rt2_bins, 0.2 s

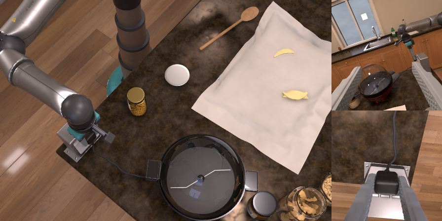R 276 -477 143, -12 0 -99, 1 -100 -1, 35. L 397 108 423, 3 -100 -7, -97 -1 -23, 80. Camera 674 -614 1101, -26 32 -91, 78 62 -1

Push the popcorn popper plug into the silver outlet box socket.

0 136 128 124 128 126 129 173 128 128 128 128 128 128 0
